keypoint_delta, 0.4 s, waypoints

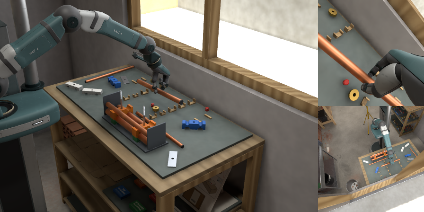R -5 753 1549, -15 98 -16, 78 21 59, 7, tips 15 30 124, 15 60 126, 7 44 66. Base. Camera 853, 0 47 88, 100 1 0

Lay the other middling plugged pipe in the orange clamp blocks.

R481468430469482477455487466t502517495i503483495m500500497 B500500500
